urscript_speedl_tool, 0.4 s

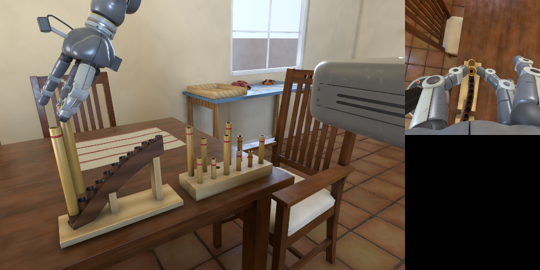R -294 106 509, -42 85 -31, -59 0 81, 14, tips 0 -22 175, 30 95 176, 0 16 178, -30 95 176. Camera 402, -1 32 95, 100 3 0

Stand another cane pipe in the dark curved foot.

speedl(in_tool([-0.034, 0.000, 0.049, 0.00, 0.00, 0.00]), a=5)
rq_move(255)
set_thumb([0.000, 0.000, 0.000])
set_index([0.000, 0.000, 0.000])
set_middle([0.000, 0.000, 0.000])
set_ring([0.000, 0.000, 0.000])
